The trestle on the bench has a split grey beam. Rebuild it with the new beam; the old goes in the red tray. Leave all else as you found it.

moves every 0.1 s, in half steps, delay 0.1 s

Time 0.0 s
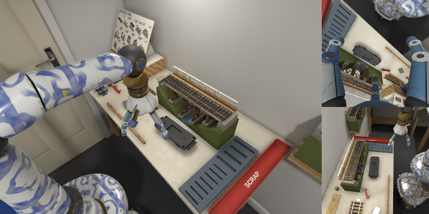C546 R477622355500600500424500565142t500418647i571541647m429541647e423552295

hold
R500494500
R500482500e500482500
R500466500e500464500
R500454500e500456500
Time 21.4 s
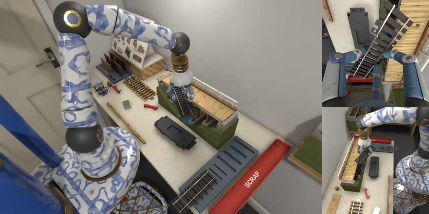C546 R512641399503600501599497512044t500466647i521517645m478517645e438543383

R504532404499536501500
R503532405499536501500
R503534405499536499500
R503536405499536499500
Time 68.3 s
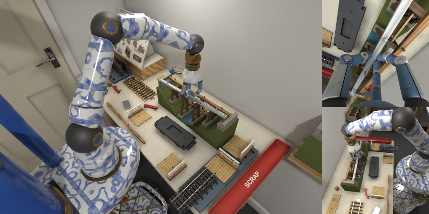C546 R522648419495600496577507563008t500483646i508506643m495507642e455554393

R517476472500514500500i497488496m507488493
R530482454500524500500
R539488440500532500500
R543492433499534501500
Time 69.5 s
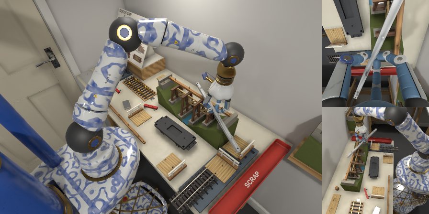C546 R545642382492600501600508502008t500482646i509505644m496507642e472557385

R542504431500536500500m504485492
R542506431500534500500
R542508431500534500500
R542512431500536500500e547534474
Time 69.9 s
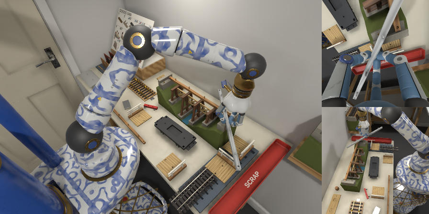C546 R556644365491600503595510472008t500482647i509505644m496506641e485564378

R542518431500536500500
R543526433500536500500
R543534433499536499500
R540546433499536499500i498491497m503485493
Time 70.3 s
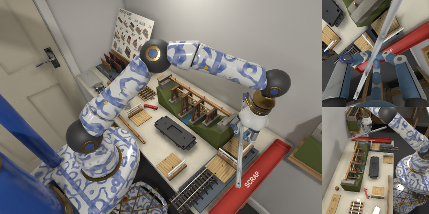C546 R565649350491599506584510446008t500482647i509504644m496506641e496573370

R540558435500534500500
R536572442500528500500
R527584454500522497500
R519588471500516497500e528556483
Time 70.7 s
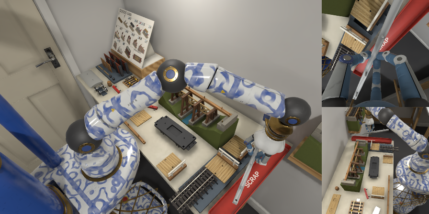C546 R574663337492599507568511428008t500482647i509505644m496506641e505585361

R510582485500510500500
R506562492
R501536499
R500516500500500497500
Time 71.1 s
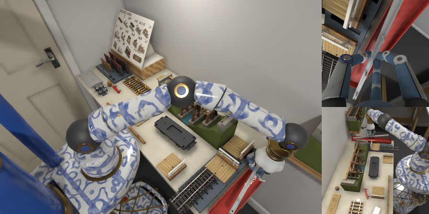C546 R576679333492599508563511423008t500482647i509505644m496506641e509594359

hold
hold
hold
hold
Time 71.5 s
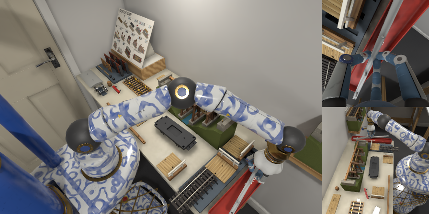C546 R576680333493599508563510423008t500482647i509505644m496506641e509594359

R500500500500506500500
R500502500500512500500
R501506499500518500500
R501510496500520500500
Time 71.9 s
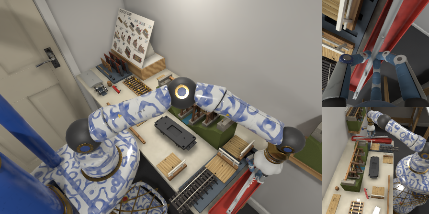C546 R576680333494599508558510419008t500482647i509505644m496506641e509594359

R500522497500514500500t500518491m502485494
R500536500500508500500
R500536500
R501526499
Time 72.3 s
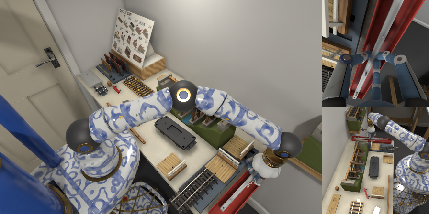C546 R576687333495599509550510414008t500482647i509505644m496506641e510597359

R499514499
hold
R500500500
hold
Rt500514493i498495498m504492496
Rt500505498i500498499m501496499
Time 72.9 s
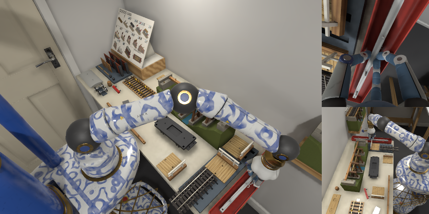C546 R576689333495599509550510414008t500482647i509505644m496506641e510598358

R500498500t500499500i501500500m499500500
R500496500t500499500i501500500m499500500
R500494500t500499500i502501500m498501500
R500490500t500498499i502501500m497501500
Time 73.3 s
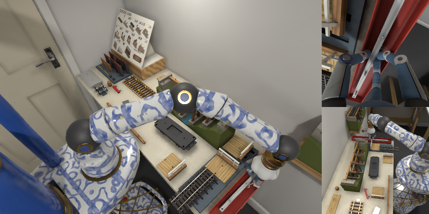C546 R576689333495599509550510414011t500480647i510506644m495507642e510598358

R500484500t500498499i503501500m497501500
R499468499i503501500m497501500
R496452501t500499500i506503501m492503502
R481436512500494500500t500497501i508505502m489504504e481456524
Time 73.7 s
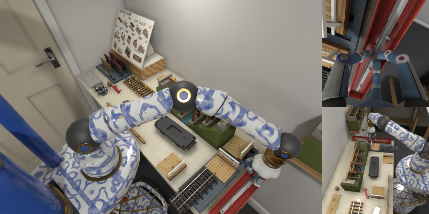C546 R576683333495599509550510414017t500478646i514507644m492508642e509594359

R464426524500488500500m489503504e470440541
R442430537500480500500t500498500i504503501
R423442547499474499500i502502501m496501502
R416456554499472499500m497501501
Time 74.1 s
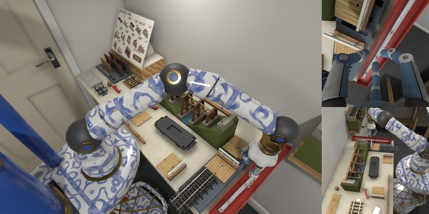C546 R566669339495600508560509421031t500475647i521511646m481512646e499577370

R413464557500470500500
R410470557500468500500
R409476558500468500500e420438539
R407478560499468501500
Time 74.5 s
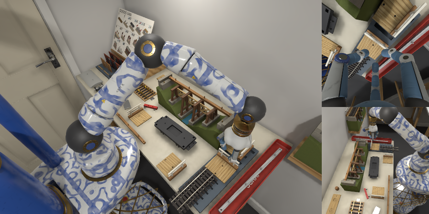C546 R547661351496600507577508436034t500475646i521512647m478513647e481561379

R409482558499468501500
R407484557500468500500
R406486558499468499500
R407486560499468499500e410456496
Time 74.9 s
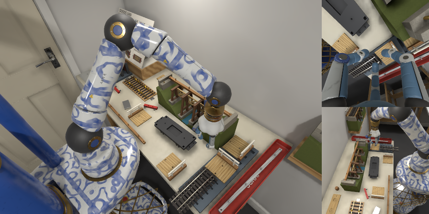C546 R527657363496600506590506457034t500475646i521512647m478513647e462548381

R409488558500468500500
R407490560500468500500
R407490560500468500500
R407492560499468499500
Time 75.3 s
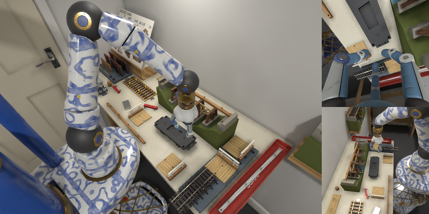C546 R506654376497600504598504480034t500475646i521512647m478513647e443540374

R407494560499470499500
R407494557500470500500e453478448
R407496557500468500500e467482449
R407500560500468500500e481488449
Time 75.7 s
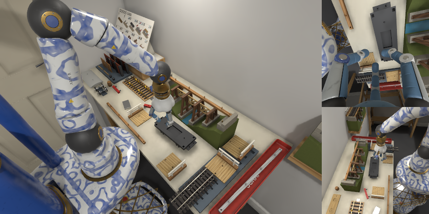C546 R486653389498600503600502504034t500475646i521512647m478513647e432534362

R407502560500468500500e491492459
R407506557500468500500
R407510557500468500500
R409514558500468500500
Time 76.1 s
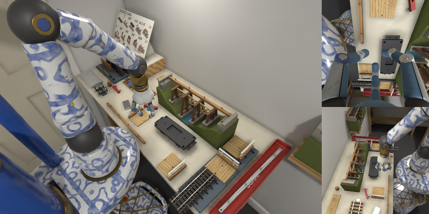C546 R465654402499600501596500528034t500475646i521512647m478513647e429533358

R410520557501470499500
R412530555501470499500
R416540554500472500500
R422554551500474500500e443532570
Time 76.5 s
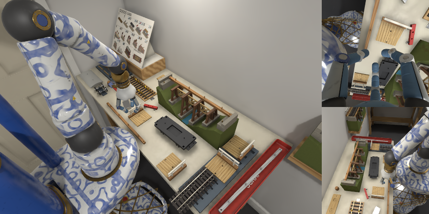C546 R445660414501600501587499549034t500475646i521512647m478513647e418536368

R432568544501476501500e448538576
R449578533501482501500e468542579
R469582522501488501500
R484566513
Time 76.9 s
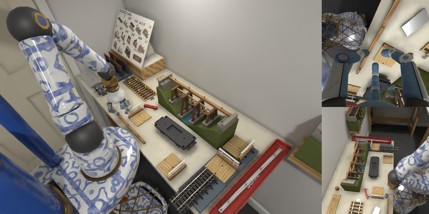C546 R433673421502600500579498562034t500475646i521512647m478513647e410543381

R496542504501498501500
R500520500
hold
hold
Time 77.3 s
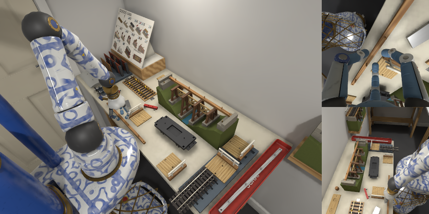C546 R430683423502600501577498564034t500475646i521512647m478513647e410549390

R501500499
hold
R503502500
R506504500
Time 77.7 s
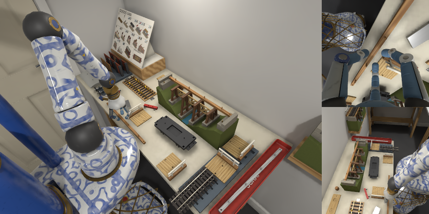C546 R431684423501600501577498564034t500475646i521512647m478513647e411549390

R507504502501502501500
R506504500
R504506499
R500510500
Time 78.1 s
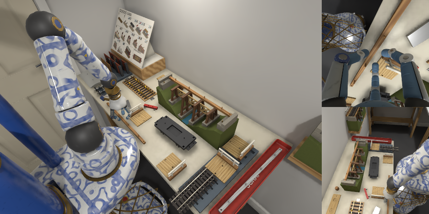C546 R432685423501600501577499563034t500475646i521512647m478513647e413549391

R500510500
R501510501
R500510500
R500510500
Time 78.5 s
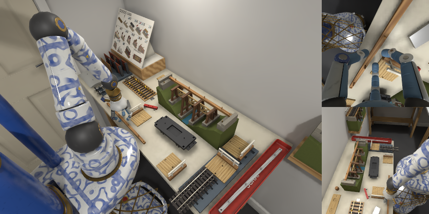C546 R432687423501600501577499563034t500475646i521512647m478513647e413551394

R501508499
R500508500
R500510500
R500510500
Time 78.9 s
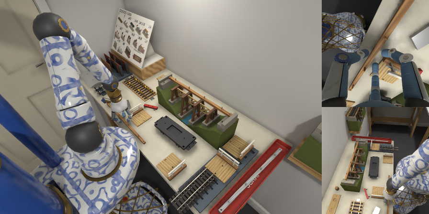C546 R432689423501600501577499563034t500475646i521512647m478513647e414552395

R500510500
R500510500
R500506500
R500500500
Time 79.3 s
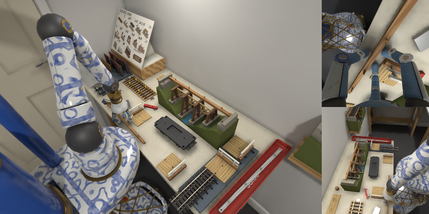C546 R432691423501600501577499563034t500475646i521512647m478513647e415553397

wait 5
Rt500501501i498499500m502499500
Rt500507500i494496500m506496500
Rt500512500i490494500m510494500
Rt500506498i493496497m507496497
Rt500510495i486492492m514492492
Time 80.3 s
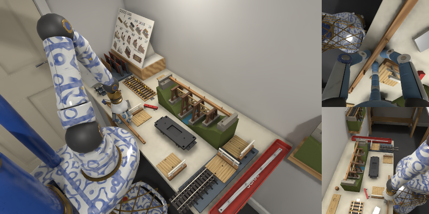C546 R432691423501600501577499563019t500482647i515509647m485509647e415553397

Rt500515491i482489488m518489488
Ri487490492m513490492
Rt500515493i490491493m510491493
Ri490491493m510491493
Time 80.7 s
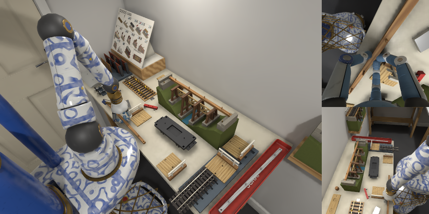C546 R432691423501600501577499563008t500483645i506507642m493507642e415553397

hold
hold
R500488500
R501472499
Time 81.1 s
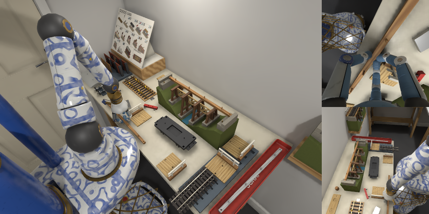C546 R432691423501600501577499563008t500483646i506507642m494507642e415552396

R504446499
R508424500
R518412499
R531406498
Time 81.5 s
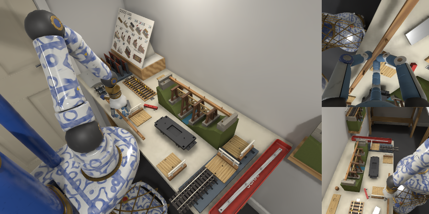C546 R433678423500600502577499563008t500483646i506507642m494507642e413544383

R548410498497500500500
R562420495
R576432495497500500500
R586442497
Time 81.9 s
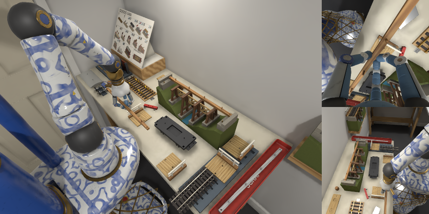C546 R445659422500600501577500564008t500483646i506507642m494507642e420537371

R595452497497500500500
R596464496496500501500
R599474496e518510533
R602480496e521516541
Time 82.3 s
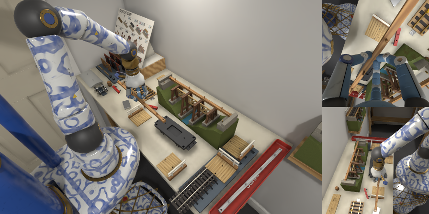C546 R465649421498600499577502564008t500483646i506507642m494507642e426537373

R600486494499500501500
R603490494
R603492494497500500500
R603492494497500500500
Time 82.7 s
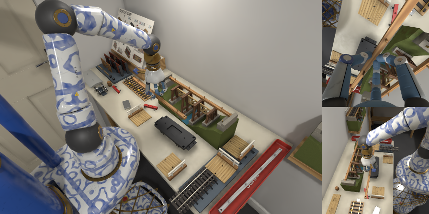C546 R488646420497600498577504564008t500483646i506507642m494507642e434542383

R603494494
R602496493499500499500
R595500494497500500500
R585506495e556540532
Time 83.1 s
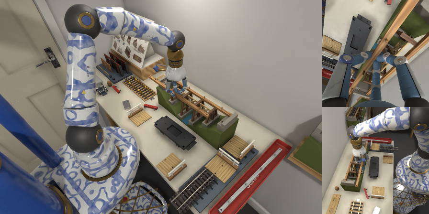C546 R511645419496600496577506563008t500483646i506507642m494507642e447550392

R558512496500500500500e539530523
R531512498e522518512
R511506500
R503502500
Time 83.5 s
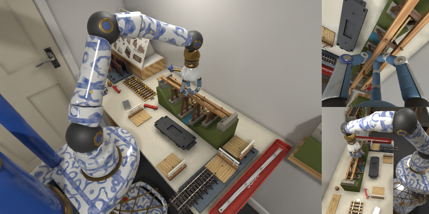C546 R521647419495600496577507564008t500483646i506507642m494507642e453555396

hold
hold
R499502499
R500506497501500501500
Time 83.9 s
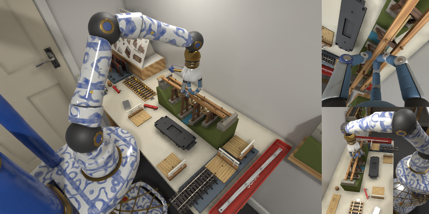C546 R522648419495600496577506563008t500483646i506507642m494507642e454555396

R501508499
R501508499
R500510500
R500510500
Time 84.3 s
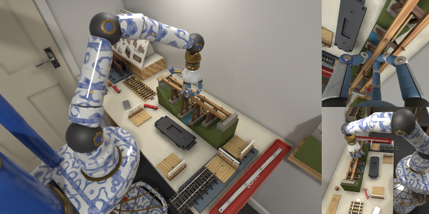C546 R522650418495600496577507564008t500483646i506507642m494507642e455556396

R500510500
R499510501
R499510501
R500510500
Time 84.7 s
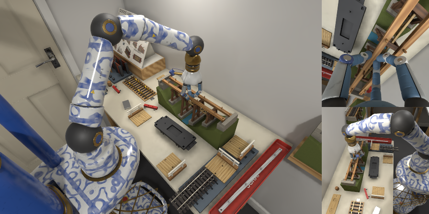C546 R522652419495600496577507564008t500483646i506507642m494507642e455556396

R501508499
R500508500
R500508500
hold
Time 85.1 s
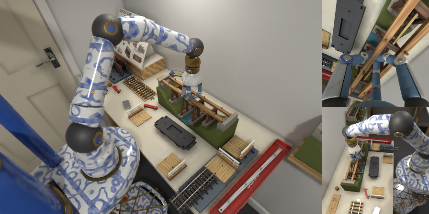C546 R522654419495600496577506564008t500483646i506507642m494507642e455557397

hold
Rt500511495i493493495m507493495
R499498499t500504498i497497498m503498498
Rt500499500i501500500m499500500
R500496500t500499500i501501500m499501500
